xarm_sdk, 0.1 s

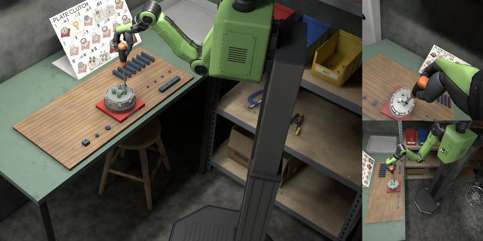R 500 -214 1161, 7 14 -99, 89 -46 0, 22, tips 15 27 124, 24 66 125, 6 63 125, -10 43 56. Base. Camera -8 1325 2317, 12 -72 -69, -98 -20 4
arm.set_servo_cartesian([500.3, -213.6, 1161.3, -179.8, -8.8, 62.7])
arm.set_gripper_position(195)
arm.move_thumb(14.5, 27.4, 124.1)
arm.move_index(24.0, 66.1, 125.5)
arm.move_middle(5.6, 62.8, 124.6)
arm.move_ring(-10.0, 42.8, 55.7)
base.move(0.0, 0.0, 0.0)

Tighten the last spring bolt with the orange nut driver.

arm.set_servo_cartesian([500.3, -211.3, 1161.3, -180.1, -10.9, 60.8])
arm.set_gripper_position(66)
arm.move_thumb(20.8, 60.4, 111.1)
arm.move_index(21.2, 46.9, 118.5)
arm.move_middle(5.4, 50.5, 120.3)
arm.move_ring(-10.0, 42.8, 55.6)
